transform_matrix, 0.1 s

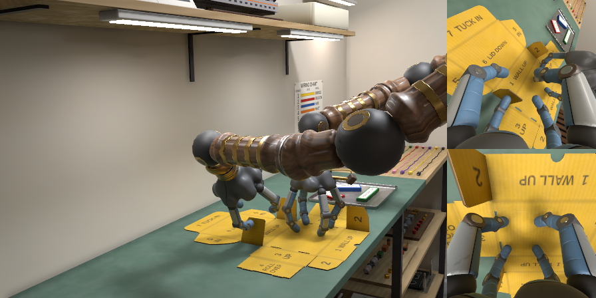R 690 -47 21, 0 0 -100, 71 70 0, 81, tips 0 -50 179, 50 0 179, 0 50 179, -50 1 179. L 803 91 100, 0 -73 -68, -1 -68 73, 80, tips 0 49 179, 50 0 179, 0 -50 179, -49 0 179. Base. Camera 202 1202 472, 52 -84 -17, -85 -53 -3
right matrix: -0.703 0.711 0.003 0.690 0.711 0.703 -0.001 -0.047 -0.003 0.001 -1.000 0.021; gripper: 0.081; thumb: 0.000 -0.050 0.179; index: 0.050 0.000 0.179; middle: 0.000 0.050 0.179; ring: -0.050 0.001 0.179
left matrix: 1.000 -0.006 -0.002 0.803 -0.006 -0.678 -0.735 0.091 0.003 0.735 -0.678 0.100; gripper: 0.080; thumb: 0.000 0.049 0.179; index: 0.050 0.000 0.179; middle: 0.000 -0.050 0.179; ring: -0.049 0.000 0.179
base: 0.000 0.000 0.000

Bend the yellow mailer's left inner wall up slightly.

right matrix: -0.700 0.714 0.001 0.689 0.714 0.700 -0.002 -0.048 -0.002 -0.001 -1.000 0.009; gripper: 0.080; thumb: 0.000 -0.049 0.179; index: 0.056 0.004 0.181; middle: 0.001 0.050 0.180; ring: -0.053 -0.002 0.180
left matrix: 1.000 -0.001 -0.008 0.779 -0.006 -0.734 -0.680 0.132 -0.005 0.680 -0.734 0.097; middle: 0.000 -0.050 0.180; ring: -0.050 0.000 0.179
